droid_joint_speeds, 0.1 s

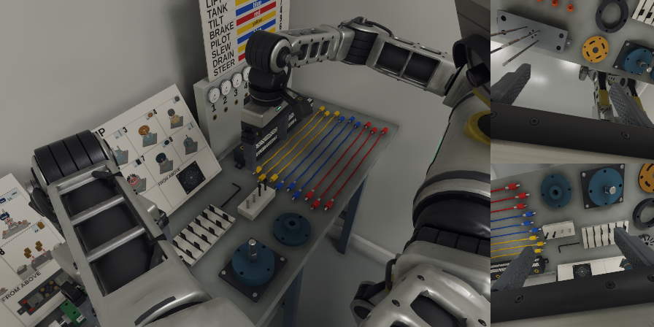R joints 97 6 -77 87 -84 104 -97, 402 41 289, 0 0 -100, 0 100 0, 110. L joints -16 118 21 100 117 -89 19, 386 406 317, 0 0 -100, 0 -100 0, 110. Torso joints 435. Base. Camera 117 502 735, 45 -60 -67, -82 -57 -4

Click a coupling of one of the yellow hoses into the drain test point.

[-0.14, 0.29, -0.22, 0.08, 0.53, -0.50, 0.02, 0.36, -0.02, 0.01, 0.00, 0.00, 0.00, 0.02, 0.01, 0.00, 0.004, 0.000, 0.000, 0.00]
